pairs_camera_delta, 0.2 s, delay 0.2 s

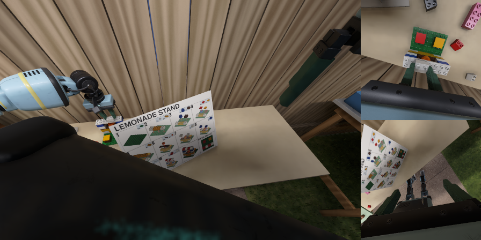R 223 -19 173, 0 62 79, 94 27 -21, 110. L -363 -17 620, -1 61 79, -97 18 -14, 31. Base. Head 20 52. Camera 1377, 0 -62 -79

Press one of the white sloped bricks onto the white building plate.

R: position x=+0 y=+0 z=+0 | L: position x=+0 y=+7 z=+9 grip=-30 | base forward=+0 left=+0 turn_left=+0.0
